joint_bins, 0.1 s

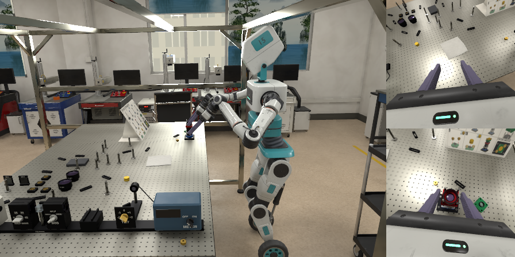R joints 42 64 -47 115 -136 67 46, 562 -325 129, 65 0 -76, 1 -100 0, 65. L joints 45 49 -31 127 -130 90 37, 524 216 233, 65 -17 -74, -25 -97 0, 65. Torso joints 376. Base. Camera 478 1824 741, 2 -96 -29, -100 -2 -2

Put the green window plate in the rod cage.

129 131 130 133 131 131 129 129 128 128 128 128 128 128 128 129 128 128 128 128
